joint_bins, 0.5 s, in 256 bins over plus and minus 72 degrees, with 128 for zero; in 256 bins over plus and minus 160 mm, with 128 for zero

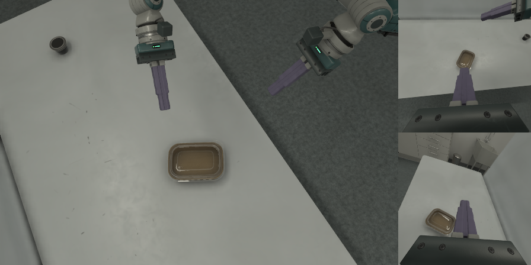R joints 109 121 -128 108 -69 19 -64, 323 -443 364, 85 10 -52, 29 -91 30, 0. L joints 58 -3 -71 95 -133 69 25, 309 -196 381, 21 -65 -73, -89 -43 12, 0. Torso joints 732. Camera 671 -319 1032, -38 -7 -92, 2 100 -8

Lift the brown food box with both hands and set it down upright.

167 100 112 66 167 180 65 0 122 113 132 106 116 100 130 0 129
